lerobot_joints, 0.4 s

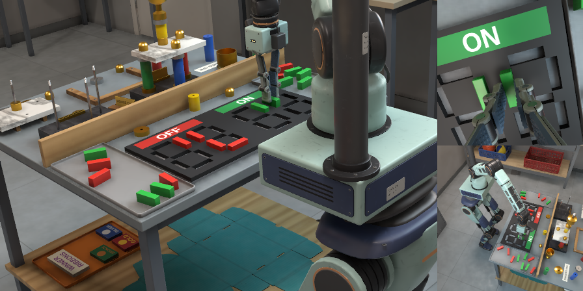R joints 36 49 7 87 -8 45 -25, 511 -294 51, 0 0 -100, -2 -100 0, 15. Torso joints 373. Base. Camera -713 952 750, 68 -59 -43, -68 -73 -8
{"j1.pos": 36.0, "j2.pos": 49.4, "j3.pos": 7.1, "j4.pos": 86.5, "j5.pos": -8.1, "j6.pos": 44.7, "j7.pos": -24.7, "grip.pos": 11, "t1.pos": 373.1, "forward.pos": 0.0, "left.pos": 0.0, "turn_left.pos": 0.0}

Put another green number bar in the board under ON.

{"j1.pos": 36.1, "j2.pos": 49.6, "j3.pos": 7.1, "j4.pos": 86.6, "j5.pos": -8.1, "j6.pos": 44.4, "j7.pos": -24.8, "grip.pos": 6, "t1.pos": 373.2, "forward.pos": 0.0, "left.pos": 0.0, "turn_left.pos": 0.0}
